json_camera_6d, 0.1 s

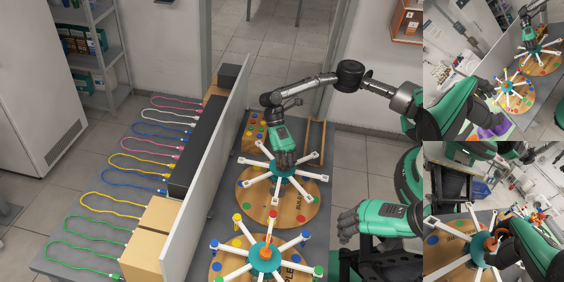R 249 69 1174, 2 75 66, 37 61 -70, 41, tips 15 19 124, 21 75 126, 4 75 125, -13 75 122, -28 77 110. L 307 192 677, 1 73 68, 79 41 -45, 46, tips 15 -16 125, 21 -77 126, 4 -77 125, -12 -78 122, -28 -80 109. Base. Camera 1023, -1 -73 -68
{"right": {"position": [0.249, 0.069, 1.174], "rotation": [0.929, -0.257, 0.266, 0.369, 0.607, -0.704], "gripper": 0.041, "thumb": [0.015, 0.019, 0.124], "index": [0.021, 0.075, 0.126], "middle": [0.004, 0.075, 0.125], "ring": [-0.013, 0.075, 0.122], "little": [-0.028, 0.077, 0.110]}, "left": {"position": [0.307, 0.192, 0.677], "rotation": [0.610, -0.545, 0.575, 0.792, 0.415, -0.448], "gripper": 0.046, "thumb": [0.015, -0.016, 0.125], "index": [0.021, -0.077, 0.126], "middle": [0.004, -0.077, 0.125], "ring": [-0.012, -0.078, 0.122], "little": [-0.028, -0.080, 0.109]}, "base": [0.000, 0.000, 0.000]}

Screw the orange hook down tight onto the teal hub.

{"right": {"position": [0.248, 0.070, 1.175], "rotation": [0.627, -0.536, 0.565, 0.778, 0.406, -0.478], "gripper": 0.041, "thumb": [0.015, 0.019, 0.124], "index": [0.021, 0.075, 0.126], "middle": [0.004, 0.075, 0.125], "ring": [-0.013, 0.075, 0.122], "little": [-0.028, 0.078, 0.110]}, "left": {"position": [0.308, 0.192, 0.677], "rotation": [0.611, -0.546, 0.574, 0.792, 0.415, -0.448], "gripper": 0.046, "thumb": [0.015, -0.016, 0.124], "index": [0.021, -0.077, 0.126], "middle": [0.004, -0.076, 0.125], "ring": [-0.012, -0.078, 0.122], "little": [-0.028, -0.080, 0.109]}, "base": [0.000, 0.000, 0.000]}
